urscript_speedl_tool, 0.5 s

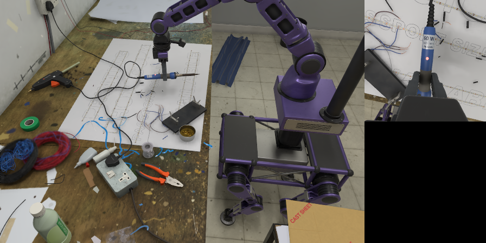R -78 733 991, 2 100 0, -7 0 100, 22. Camera 860, 0 72 70, 100 0 0

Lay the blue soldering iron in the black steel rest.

speedl(in_tool([-0.100, -0.216, 0.011, -0.01, 0.02, -0.86]), a=5)
rq_move(255)
